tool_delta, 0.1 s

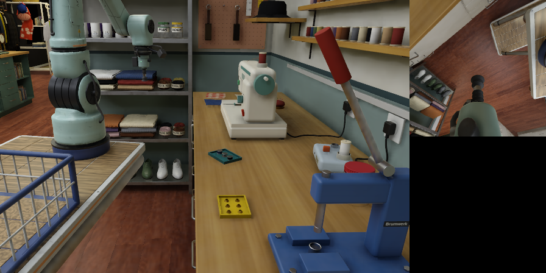R -229 203 1225, 1 100 0, -30 1 -95, 40. Camera 451, 0 33 94, 100 -1 0

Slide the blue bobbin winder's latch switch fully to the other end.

hold
